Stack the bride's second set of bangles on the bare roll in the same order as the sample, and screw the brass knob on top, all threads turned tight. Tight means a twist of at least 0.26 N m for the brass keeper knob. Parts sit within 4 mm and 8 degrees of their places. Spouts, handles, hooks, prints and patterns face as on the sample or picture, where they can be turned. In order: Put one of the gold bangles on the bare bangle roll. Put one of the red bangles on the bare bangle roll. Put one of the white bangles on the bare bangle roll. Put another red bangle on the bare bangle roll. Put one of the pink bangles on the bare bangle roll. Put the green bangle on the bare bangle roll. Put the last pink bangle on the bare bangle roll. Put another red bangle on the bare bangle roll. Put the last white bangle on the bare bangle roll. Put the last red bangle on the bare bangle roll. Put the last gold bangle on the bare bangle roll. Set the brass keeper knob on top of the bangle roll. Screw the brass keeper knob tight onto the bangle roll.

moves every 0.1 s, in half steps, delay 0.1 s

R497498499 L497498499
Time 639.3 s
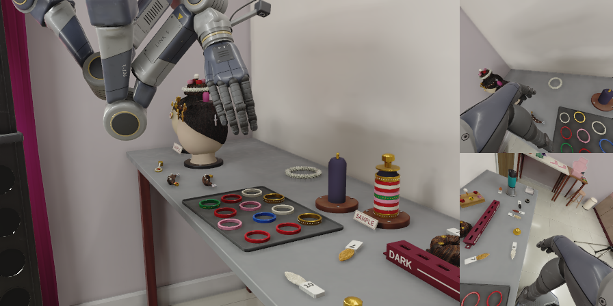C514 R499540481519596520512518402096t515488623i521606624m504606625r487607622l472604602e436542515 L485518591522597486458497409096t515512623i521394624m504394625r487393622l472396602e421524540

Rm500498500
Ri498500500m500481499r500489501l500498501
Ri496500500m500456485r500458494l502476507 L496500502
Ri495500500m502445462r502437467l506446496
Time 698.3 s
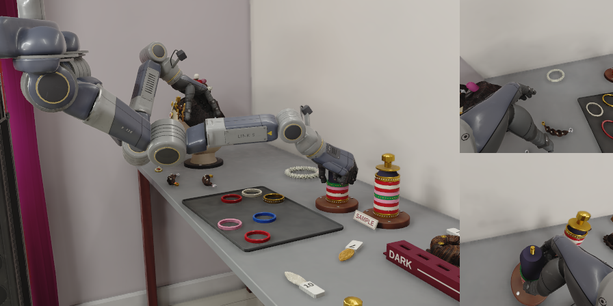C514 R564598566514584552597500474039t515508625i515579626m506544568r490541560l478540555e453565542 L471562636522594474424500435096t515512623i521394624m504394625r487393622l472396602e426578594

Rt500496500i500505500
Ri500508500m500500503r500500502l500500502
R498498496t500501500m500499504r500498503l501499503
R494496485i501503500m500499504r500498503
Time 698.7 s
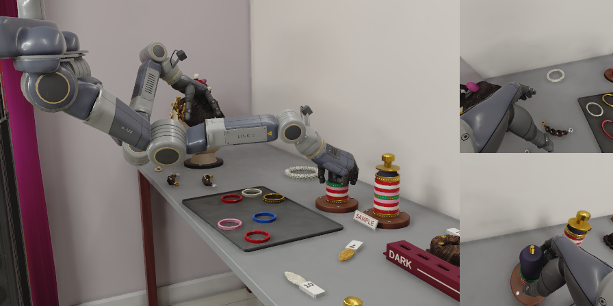C514 R564598566514584552597500474046t515504625i515585626m506544569r490541561l478540555e453565542 L471562636522594474424500435096t515512623i521394624m504394625r487393622l472396602e426578594

R484494470500502500500m500500503r500499503l500499502
R461496458502506499500l500500502e469532510
R436500450502508499500
R416504455500510500500m500500501r500501501
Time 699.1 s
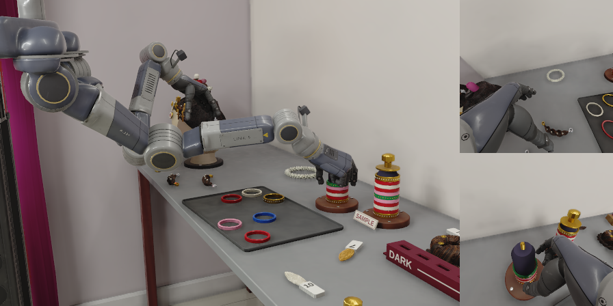C514 R560598560515584552596500472045t515506625i515588626m506544573r490540565l479539559e450569543 L471562636522594474424500435096t515512623i521394624m504394625r487393622l472396602e426578594

R405508463498512501500
R403510469498512501500
R403510469500514500500
R401510470501514502500
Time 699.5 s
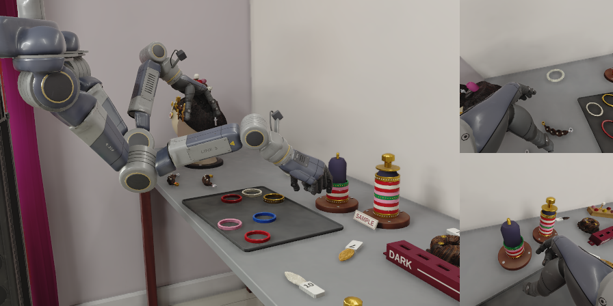C514 R542599551520584550593499464045t515506625i515588626m506544574r490540566l479539559e433582544 L471562636522594474424500435096t515512623i521394624m504394625r487393622l472396602e426578594

R400512468501514502500e415546478
R403512469501512502500
R403512469501512502500
R401512470501512502500
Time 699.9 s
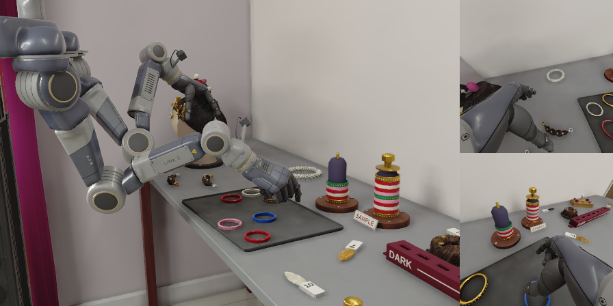C514 R521602544525584548589500454045t515506625i515588626m506544574r490540566l479539559e414593538 L471562636522594474424500435096t515512623i521394624m504394625r487393622l472396602e426578594

R403514469498512501500
R405514468498512501500
R413516470501510502500
R434514479
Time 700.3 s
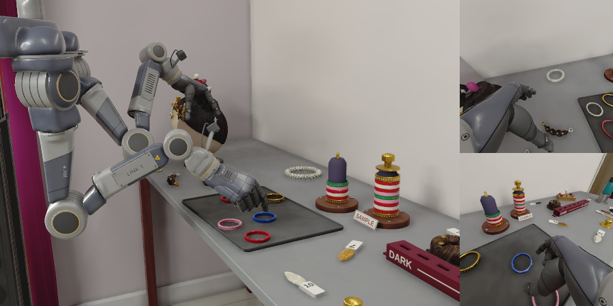C514 R501605536529585545584499446045t515506625i515588626m506544574r490540566l479539559e395601515 L471562636522594474424500435096t515512623i521394624m504394625r487393622l472396602e426578594

R457512487501502502500
R479506495
hold
R496500502500500500500
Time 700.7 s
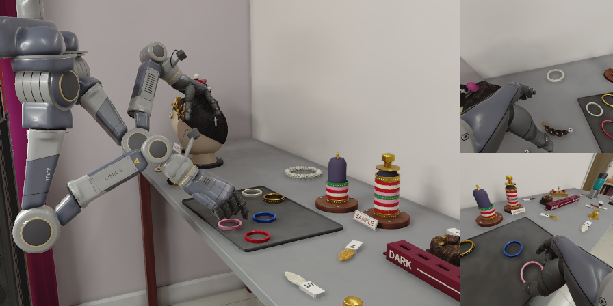C514 R491607533530584544583500444045t515506625i515588626m506544574r490540566l479539559e389599496 L471562636522594474424500435096t515512623i521394624m504394625r487393622l472396602e426578594

hold
hold
R498506501
R498516501
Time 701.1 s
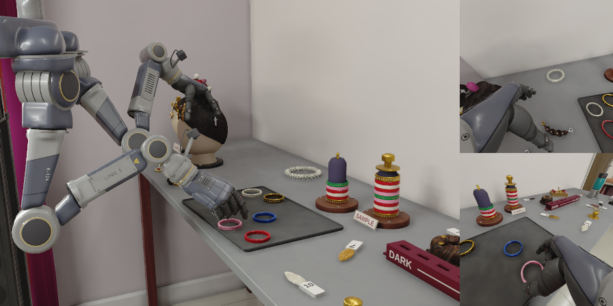C514 R491607533530584544583500444045t515506625i515588626m506544574r490540566l479539559e388599495 L471562636522594474424500435096t515512623i521394624m504394625r487393622l472396602e426578594

R497522499
R497522499
R497518499
R498514501t500503500i500499500
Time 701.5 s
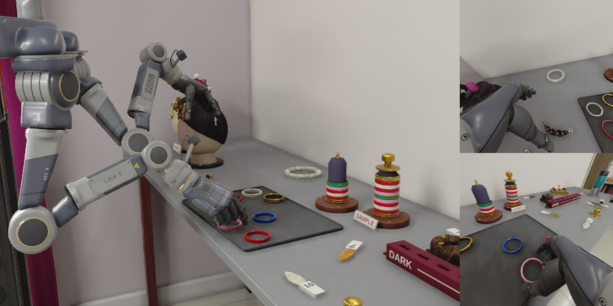C514 R491611533530584544583500444045t515506625i515588626m506544574r490540566l479539559e387598492 L471562636522594474424500435096t515512623i521394624m504394625r487393622l472396602e426578594

R498508501i500498500
Rt500503500
Rt499503500i499498500
Rt499503500
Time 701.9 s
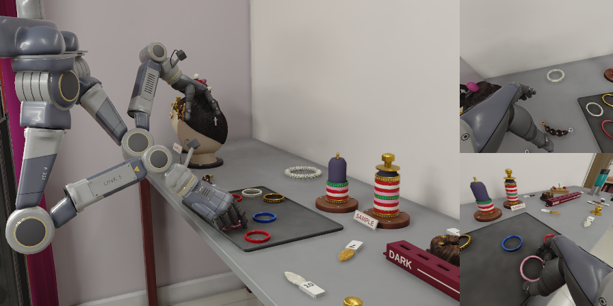C514 R490613533530584545583500444043t516508625i515587626m506544574r490540566l479539559e387598491 L471562636522594474424500435096t515512623i521394624m504394625r487393622l472396602e426578594

Rt499504500i500497500
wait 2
Rt499503500i500497500
hold
Rt499503500
Rt499503500i499497500
Rt499504500
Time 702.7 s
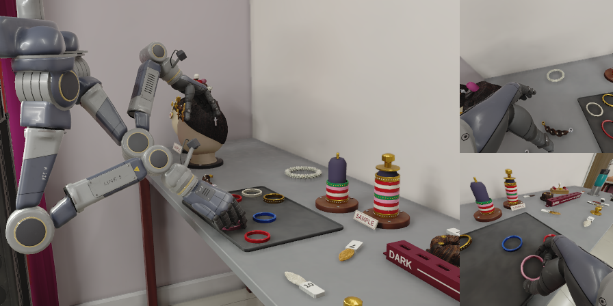C514 R491613533530584545583500444038t516510625i515583626m506544574r490540566l479539559e387598491 L471562636522594474424500435096t515512623i521394624m504394625r487393622l472396602e426578594

Ri500497500
Rt499504500
Rt499503500m500500499
Rm500500497r500500498l500500498
Ri500497499r500500497
Rm500500497l500500497
Rt499504500i500497500m500500497r499500497
hold
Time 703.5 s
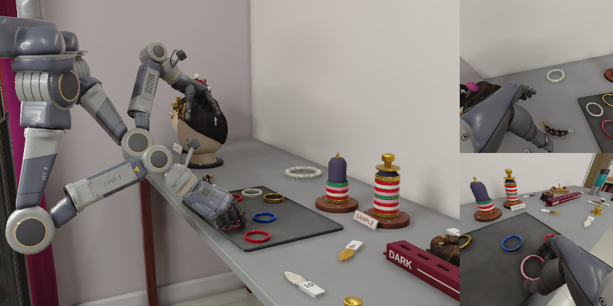C514 R490613533530584545583500444037t516511625i515582625m506544570r490540562l478539556e387598491 L471562636522594474424500435096t515512623i521394624m504394625r487393622l472396602e426578594

Rt499505499i500496500m500500498r500501498l500501499
hold
hold
hold
R498488501
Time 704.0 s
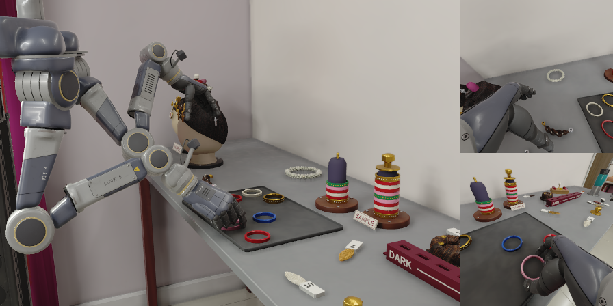C514 R491613533530584544582500443036t516512624i515582625m506544568r490541560l478540555e387598491 L471562636522594474424500435096t515512623i521394624m504394625r487393622l472396602e426578594

R504470503
R524450510500498500500
R543440520500496500500
R559446529500494500500
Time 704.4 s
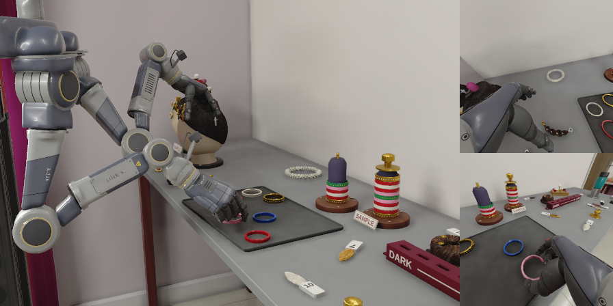C514 R493607534530584545583500444036t515512624i515582625m506544568r490541560l478540555e390600499 L471562636522594474424500435096t515512623i521394624m504394625r487393622l472396602e426578594

R571452534500492500500e578484656
R579452536500488500500
R581450536499488498500
R581450536499488498500
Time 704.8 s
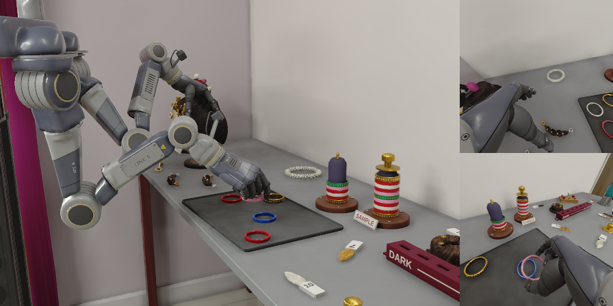C514 R508596541526584547586501450036t515512624i515582625m506544568r490541560l478540555e406597532 L471562636522594474424500434096t515512623i521394624m504394625r487393622l472396602e426578594

R581450536499488498500
R581450536501486497500
R579452536501486497500
R579454536501488497500
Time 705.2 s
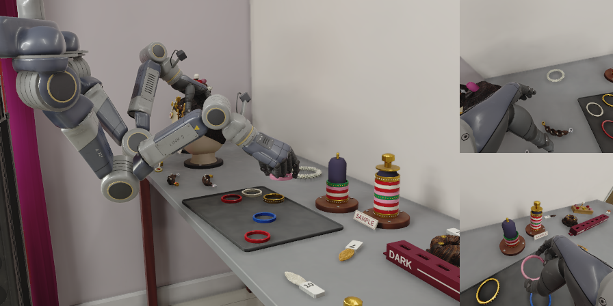C514 R526586549522585549591501459036t515512624i515582625m506544568r490541560l478540555e425586546 L471562636522594474424500435096t515512623i521394624m504394625r487393622l472396602e426578594

R581456536500488500500
R585464538500488500500
R586472540501490497500t501505500
R584486541501490497500
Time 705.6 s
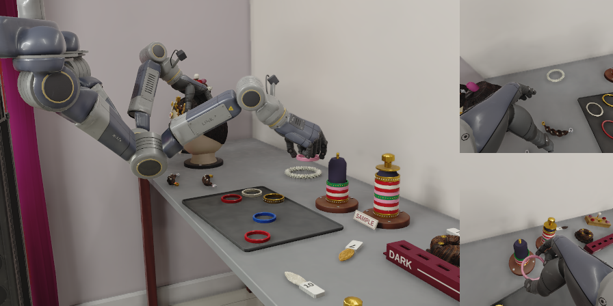C514 R544577557517585550595501468036t515512624i515582625m506544568r490541560l478540555e442572549 L471562636522594474424500435096t515512623i521394624m504394625r487393622l472396602e426578594

R581496540502492499500
R563500532502494499500
R538502520
R517502511
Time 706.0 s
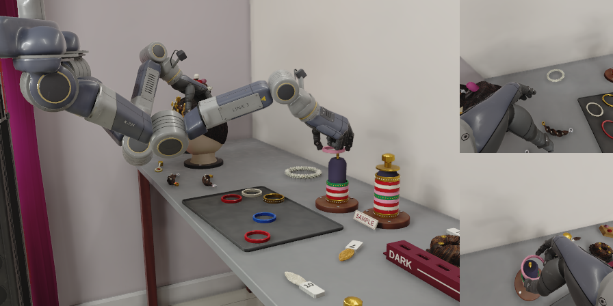C514 R561575565513585552597501474036t516512624i515582625m506544568r490541560l478540555e455559546 L471562636522594474424500435096t515512623i521394624m504394625r487393622l472396602e426578594

hold
hold
hold
hold
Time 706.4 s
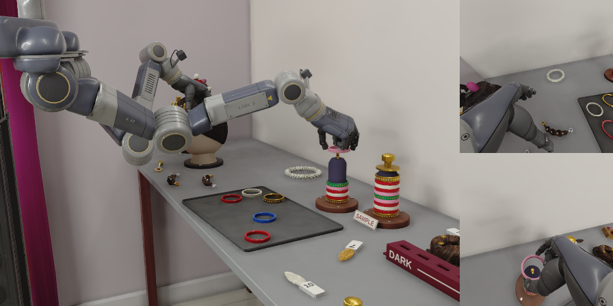C514 R564575566514584552597500474036t516512624i515582625m506544568r490541560l478540555e456557545 L471562636522594474424500435096t515512623i521394624m504394625r487393622l472396602e426578594

hold
hold
R496500502
hold
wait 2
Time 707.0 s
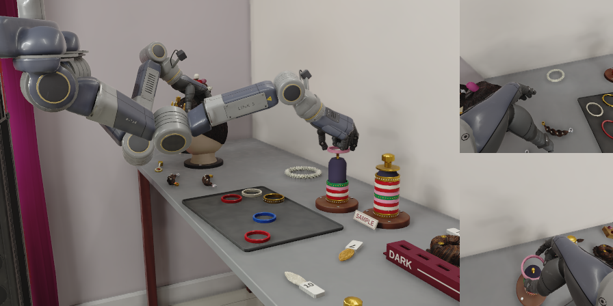C514 R563575567514584552597500474036t516512624i515582625m506544568r490541560l478540555e456557545 L471562636522594474424500435096t515512623i521394624m504394625r487393622l472396602e426578594

R497506499
R496518502
R496534502e494508501
R498544501
R497550499
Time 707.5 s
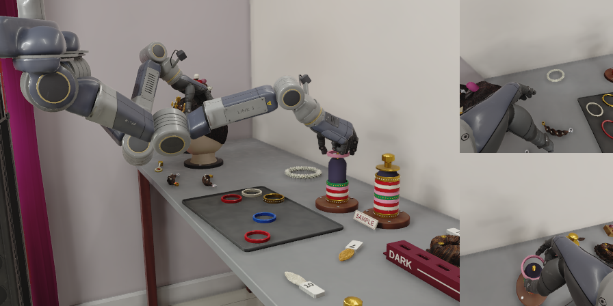C514 R563580567514584552597500474036t516512624i515582625m506544568r490541560l478540555e455559545 L471562636522594474424500435096t515512623i521394624m504394625r487393622l472396602e426578594

R497550499
R497546499
R499544498
R497534499
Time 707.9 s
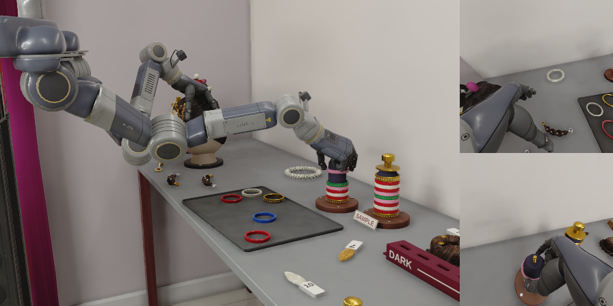C514 R563591567514584552597500474036t516512624i515582625m506544568r490541560l478540555e453563544 L471562636522594474424500435096t515512623i521394624m504394625r487393622l472396602e426578594

R495526503t501504500i500497500
R498512501t500501500i500499500
R497504499t500499500i500501500
Rt499498500i500503500
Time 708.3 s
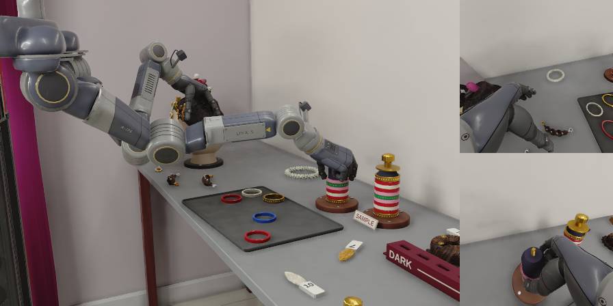C514 R563596566514584552597500474036t517511624i515582625m506544567r490541560l478540555e453564543 L471562636522594474424500435096t515512623i521394624m504394625r487393622l472396602e426578594

Rt499497500i500504500
R497498499t499496500i500504500
hold
R496498497t500498500
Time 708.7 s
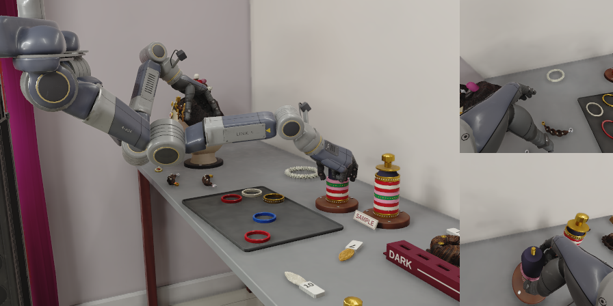C514 R563596566514584552597500474041t516508624i515586625m506544568r490541560l478540555e453565543 L471562636522594474424500435096t515512623i521394624m504394625r487393622l472396602e426578594

R491496484m500500499
R484494466m500500501r500500501l500500501
R462498443500502500500m500500504r500499503l500499502
R440502428500504500500m500500505r500498503l501499503
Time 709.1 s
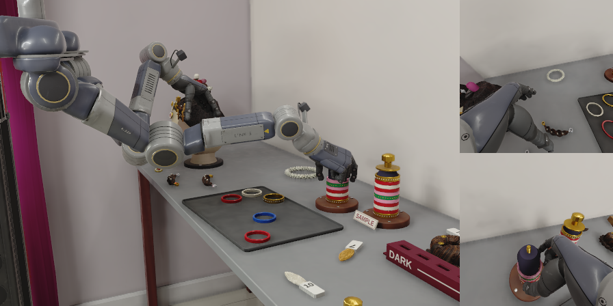C514 R562596563514584552597500474044t516506624i515587625m506544568r490541561l478540555e451567542 L471562636522594474424500435096t515512623i521394624m504394625r487393622l472396602e426578594

R425508425500504500500t499500500m500500504r500499503
R418512429500504500500m500500503e444556494
R414514431500504500500r500500502l500500501e442552490
R414516431500504500500r500500502l500500501e443550483
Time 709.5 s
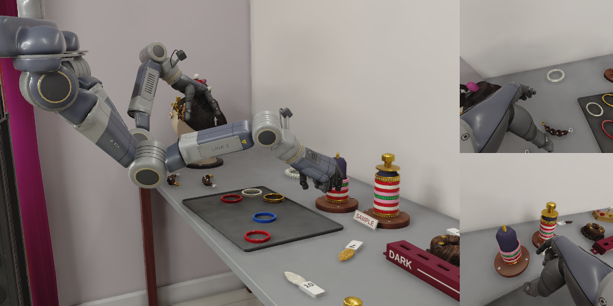C514 R547598547516584551596500471044t515506624i515587625m506544573r490540564l479539558e440579541 L471562636522594474424500435096t515512623i521394624m504394625r487393622l472396602e426578594

R413516429503504501500
R413516429503506501500
R414514431
R414516431500504500500
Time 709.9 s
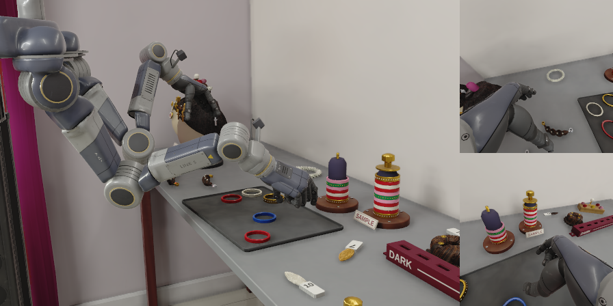C514 R529601532518584551594500467044t515506624i515587625m506544574r490540566l479539559e427590536 L471562636522594474424500435096t515512623i521394624m504394625r487393622l472396602e426578594

R417520431501504502500
R422522436501504502500
R439518451
R460512469
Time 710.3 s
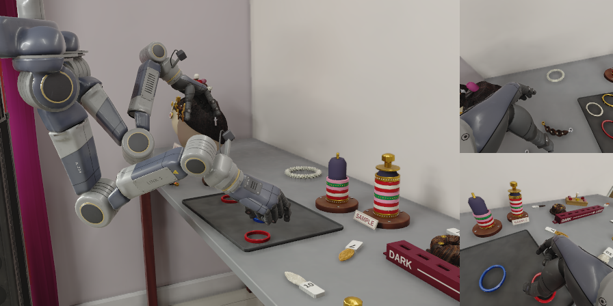C514 R511605517520584551593500464044t515506624i515587625m506544574r490540566l479539559e412597527 L471562636522594474424500435096t515512623i521394624m504394625r487393622l472396602e426578594

R482506485500500500500
hold
R498500501
hold
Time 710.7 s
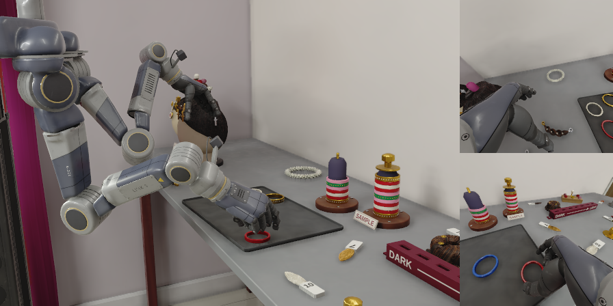C514 R507607512520584551593500464044t515506624i515587625m506544574r490540566l479539559e408599523 L471562636522594474424500435096t515512623i521394624m504394625r487393622l472396602e426578594

R498500501
R497506499
R497514499
R498522501
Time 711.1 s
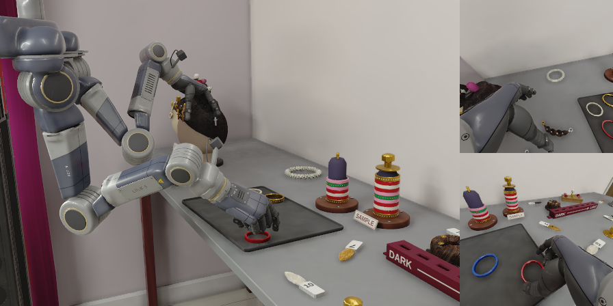C514 R506608512520584551593500464044t515506624i515587625m506544574r490540566l479539559e407599523 L471562636522594474424500435096t515512623i521394624m504394625r487393622l472396602e426578594

R498524501
R497518499
R498512501t500504500i500496500
R498506501t500505500i500495500
